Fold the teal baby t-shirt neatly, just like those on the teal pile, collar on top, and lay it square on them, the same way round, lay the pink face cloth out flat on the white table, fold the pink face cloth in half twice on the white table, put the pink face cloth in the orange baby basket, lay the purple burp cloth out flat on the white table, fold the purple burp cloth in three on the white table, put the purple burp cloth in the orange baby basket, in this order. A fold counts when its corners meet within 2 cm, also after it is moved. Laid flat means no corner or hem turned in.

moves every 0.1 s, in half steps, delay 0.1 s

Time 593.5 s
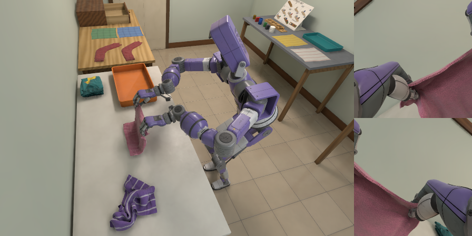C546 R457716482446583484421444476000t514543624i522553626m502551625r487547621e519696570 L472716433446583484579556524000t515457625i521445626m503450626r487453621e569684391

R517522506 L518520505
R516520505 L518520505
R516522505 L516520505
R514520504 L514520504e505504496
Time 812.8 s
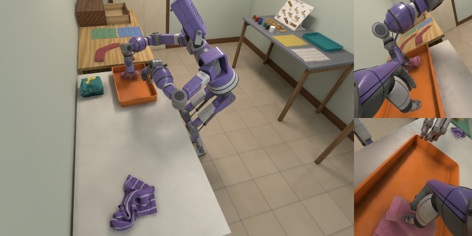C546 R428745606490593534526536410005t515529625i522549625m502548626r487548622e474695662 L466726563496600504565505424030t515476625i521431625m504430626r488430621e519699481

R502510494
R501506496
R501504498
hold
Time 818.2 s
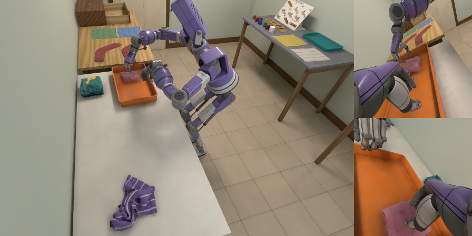C546 R428734610501600500445500417032t515524624i521570625m504570625r488570622e489692684 L466726563496600504565505424030t515476625i521431625m504430626r488430621e520699481

R499510521495532504500
R497510519496532502500
R499514521498534503500
R499514521498532503500
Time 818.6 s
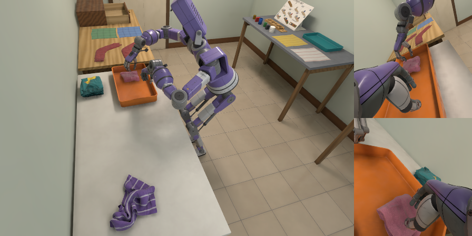C546 R427736614497600496427496432032t515524624i521570625m504570625r488570622e494691688 L466726563496600504565505424030t515476625i521431625m504430626r488430621e520699481

R500516519498530503500
R497512515499526502500
R498512513499520502500
R499508509500514500500
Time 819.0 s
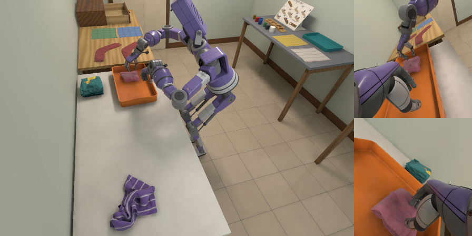C546 R427739617495600496414493449032t515524624i521570625m504570625r488570622e497690691 L466726563496600504565505424030t515476625i521431625m504430626r488430621e520699481

R499504504500508500500
hold
hold
R499502502 L497502505500502500500
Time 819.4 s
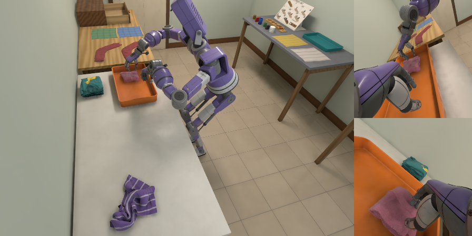C546 R427740618494600496412493453032t515524624i521570625m504570625r488570622e497690691 L466726563496600504565505424030t515476625i521431625m504430626r488430621e520699481

R497502501501502498500 L491504511502504501500
R497504501501504498500 L485508516502508501500
R496504499503506499500 L480512520502510501500
R496504502503508499500 L476514525503510502500
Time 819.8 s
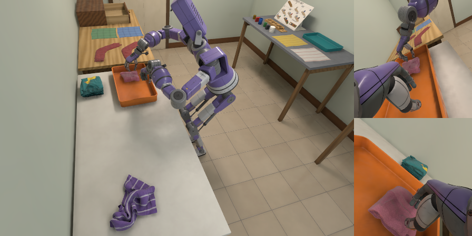C546 R426740618495600497411494454032t515524624i521570625m504570625r488570622e497691691 L464727566496600505562506422030t515476625i521431625m504430626r488430621e518700483

R495504504501508498500 L473516528503512502500
R496506502501508498500 L473518528503512502500
R494508501501508498500 L471520529503512502500
R496508499501508498500 L471520529503512502500
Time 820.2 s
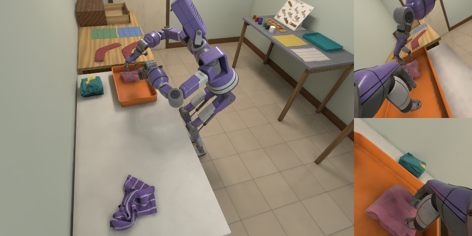C546 R425742619496600498409495460032t515524624i521570625m504570625r488570622e496692690 L458731572495600508555509417030t515476625i521431625m504430626r488430621e514702488

R497508501501506498500 L474520529503512502500
R499508502501506498500 L475520527503512502500
R499508502501508498500 L474522526503512502500
R497508501500508500500e497498498 L474524526503512502500
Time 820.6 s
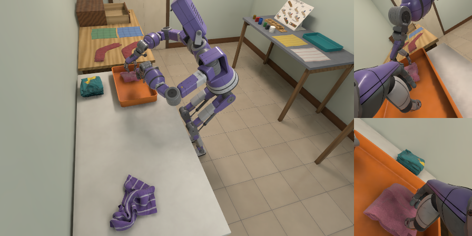C546 R425743619497600499407497464032t515524624i521570625m504570625r488570622e495693689 L452735577495599510547511413030t515476625i521431625m504430626r488430621e511704494

R498508499500506500500 L474526526503510502500
R500508500500506500500 L475526524503510502500
R501510498500508500500 L475526524502510501500
R500510500500508500500 L478528524502510501500
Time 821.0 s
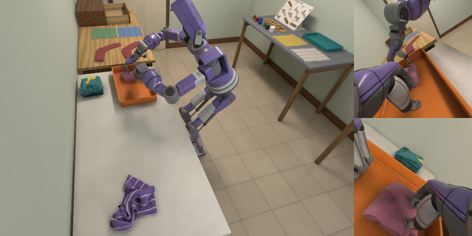C546 R425745619497600499405497469032t515524624i521570625m504570625r488570622e494693688 L447740583495599513540514409030t515476625i521431625m504430626r488430621e508707500

R500510500500506500500 L479530522502510501500
R500510500500504500500 L481528519503508502500
R500508500500504500500 L482524517502508501500
R500506500500504500500 L487518513502506501500
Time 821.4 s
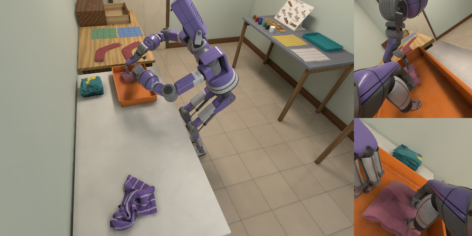C546 R425747619497600499404497473032t515524624i521570625m504570625r488570622e494694687 L443746587495599515534515407030t515476625i521431625m504430626r488430621e505709507

R500504500 L490512508
L495508504
hold
L500500500499502502500
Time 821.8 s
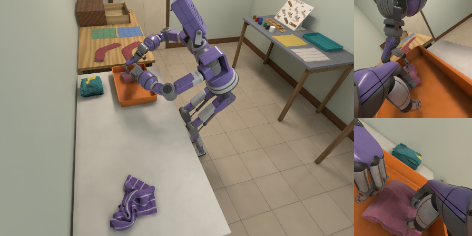C546 R425748619497600499403497475032t515524624i521570625m504570625r488570622e494695687 L441749589495599515532516406030t515476625i521431625m504430626r488430621e504710511

hold
L500500500500500500500
hold
R500502500
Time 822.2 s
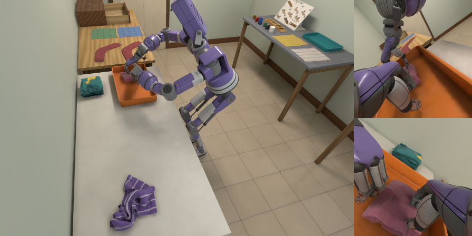C546 R425748619497600499403497475032t515524624i521570625m504570625r488570622e494695687 L441749589495599515531516406030t515476625i521431625m504430626r488430621e504710511

R500504500
hold
R500506500
R500508500500502500500
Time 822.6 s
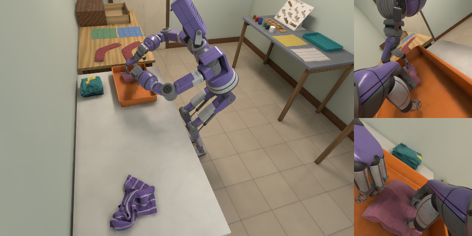C546 R425748619497600499403497475032t515524624i521570625m504570625r488570622e494695687 L441749589495599515531516406030t515476625i521431625m504430626r488430621e504710511

R500508500
R500508500
R500510500
R500500500
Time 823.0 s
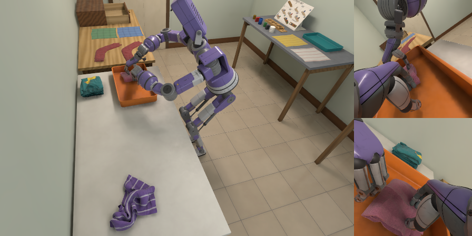C546 R424749619497600499403497475032t515523624i521570626m504570625r488570622e494696687 L441749589495599515531516406030t515476625i521431625m504430626r488430621e504710511

hold
Rm500499501
hold
hold
hold
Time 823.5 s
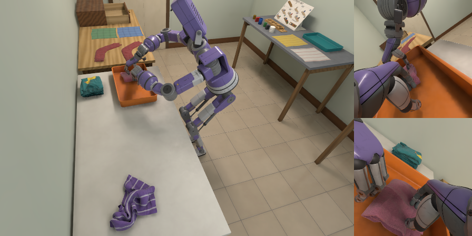C546 R425749619497600499403497475031t515524625i521570626m504570626r488570622e494696687 L441749589495599515531516406030t515476625i521431625m504430626r488430621e504710511

Rt501501501
Ri501499500m500499499
hold
Rt501501500
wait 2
L500502500
Rt501500499i499500499 L499506502
L498508503
Rm500501500 L498510506
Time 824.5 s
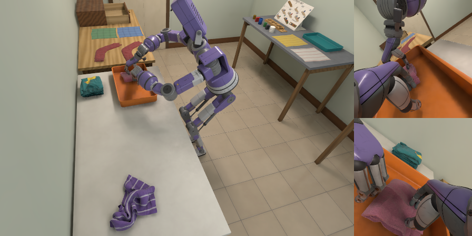C546 R425749619497600500403497475030t515524625i521570625m504569625r488570622e494696687 L441749589495599515531516406030t515476625i521431625m504430626r488430621e504710511

L498508506
Ri500500501 L497506508
Ri500502501r500499500 L497504512
Rt500505499i500499500m500499500r500495500 L496504514
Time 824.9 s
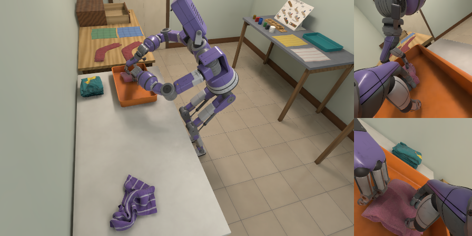C546 R425749619497600500403497475031t515524624i521570625m504570625r488570622e494696687 L440751590495599515531516406030t515476625i521431625m504430626r488430621e504711513

Rt501508499i500497500m500497500 L496502514
R500500500t501506499i500498499 L496500514
Rt500504500 L496498514
Rt500501500i500499500r500498500 L496498514
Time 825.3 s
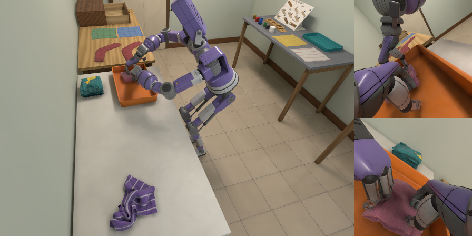C546 R425749619497600500403497475024t516529623i521568625m504568625r488565622e494696687 L440751594495599515531516406030t515476625i521431625m504430626r488430621e503711515

Rt500499501 L495496511
Ri500500501 L497494512
Rm500499500r500499500 L497494512
Ri500499500r500498500 L496496514
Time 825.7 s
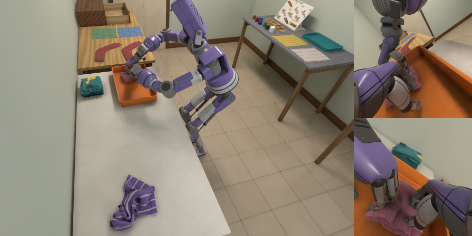C546 R425749619497600499403497475024t515529624i521568625m504567625r488564622e494696687 L439750596495599515531516406030t515476625i521431625m504431626r488430621e502710518

Rm500498500 L494496513
L496496514
L497496512
Rr500499500 L498500511
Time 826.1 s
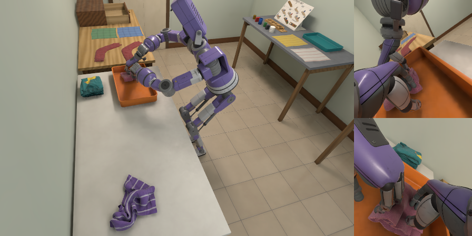C546 R425749619497600499403497475023t516529624i521568625m504566625r488562622e494696687 L438749599495599515531516406030t515476625i521431625m504431626r488430621e501709520

L497504508
L498506506
L498508503
L499508502
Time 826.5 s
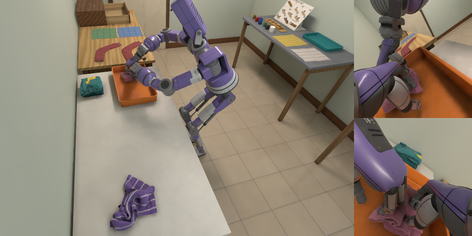C546 R425749619497600499403497475023t515529624i521568625m504566625r488561622e494696687 L437750600495599515531516406030t515476625i521431625m504431626r488430621e501709522

Lr499500500
hold
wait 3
L500504500r500501500
R499502502500498500500
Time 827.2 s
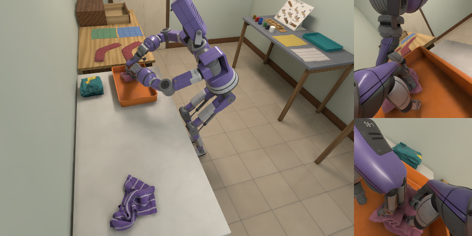C546 R425749619497600499403497475023t516529624i521568625m504566625r488561622e494696687 L437751600495599515531516406030t515476625i521431625m504431625r487430621e501710522

L501504498498500499500
R499502504500496500500 L501504498m500500499
R498502506500494500500t499500500 L502504497r500499500
R496502507500494500500
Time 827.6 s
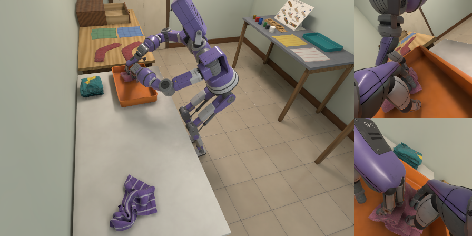C546 R425749619497600499404497473023t516529624i521568625m504566625r488561622e494695687 L437751600495599515531515406030t515476625i521431625m504431625r487431621e501710522

R496502507500496500500 L501502496
R497502505500496500500 Lm500499501r501499501
R497502505500494500500 L501500496
R497502505500494500500 L502500497m500500501
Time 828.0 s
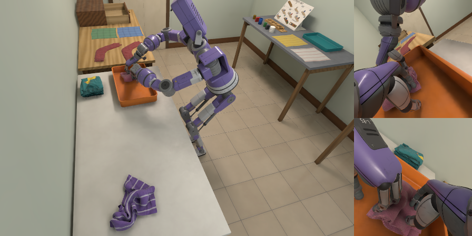C546 R424749620497600499405497470022t516529624i521567625m504565625r488561622e495695688 L438751599495599515531515406030t515476625i521431625m504430625r488430622e501710522

R494502506500494500500 L502500494
R494502506500494500500 L502502494
R494500506500494500500 L502502494r499501499
R497500505 L501500496
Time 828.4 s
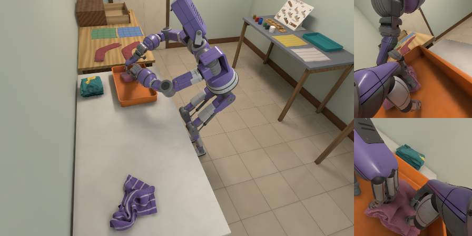C546 R423749621497600499406497465022t516529624i521567625m504565625r488561622e495694688 L438751598495599515531515406030t515476625i521431625m504430626r488430622e502710520

R497502505500498500500 L501500496
R498502503500498500500
hold
L500500500
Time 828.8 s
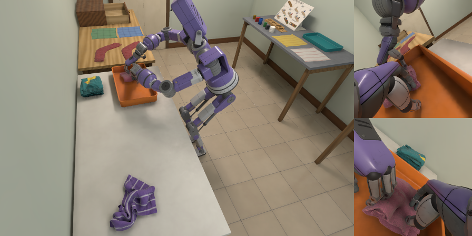C546 R423749622497600499407497464022t516529624i521567625m504565625r488561622e495694689 L438751597495599515531515406030t515476625i521431625m504430626r487431621e502710520

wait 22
L501498498
hold
L501496496497500501500
L500496493
L501496491497500501500
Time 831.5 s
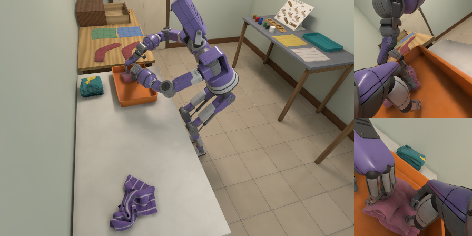C546 R423749622497600499407497464022t516529624i521567625m504565625r488561622e495694689 L439751597495599514531515406030t515476625i521431625m504430626r487431621e502710519

L502496489497500498500
L502498489495500497500
L502500489494500498500
L503502488494500498500
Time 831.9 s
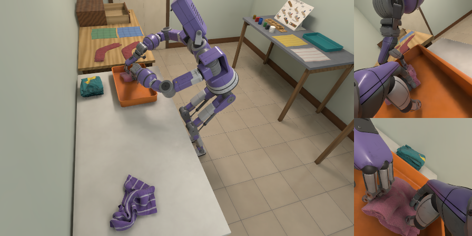C546 R423749622497600499407497464022t516529624i521567625m504565625r488561622e495694689 L439750595496599511531512406030t515476625i521431625m504430626r487431621e502709518

L503502488494500498500
L504504491492500497500
L502506494492500497500
L501508498
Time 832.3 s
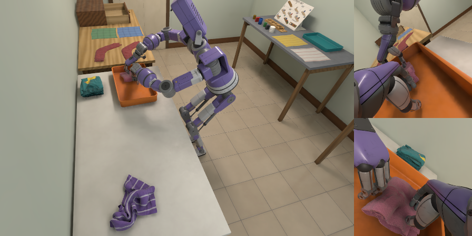C546 R423749622497600499407497464022t516529624i521567625m504565625r488561622e495694689 L440751592497600507532507405030t515476625i521431625m504431626r487431621e501708517

L499510502497500498500
L499510504
L498508506498500499500
L497506508
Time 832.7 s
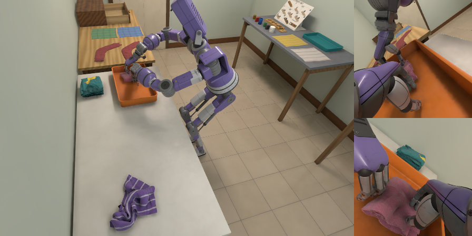C546 R423749622497600499407497464022t516529624i521567625m504565625r488561622e495694689 L440752592499600504532504405030t515476625i521431625m504431626r487431621e501708518

L496502509
L497504512
L496504514
L496502514t500496499
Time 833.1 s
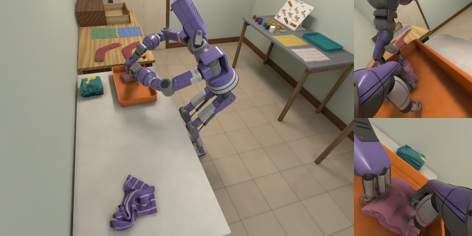C546 R423749622497600499407497464022t516529624i521567625m504565625r488561622e495694689 L439753594499600503532504405033t515479625i521431625m504431626r487431621e500708520

L497502512t501495499
L498498511t501495499
L497492508502500501500
L497488505503500502500t500499500e497492498
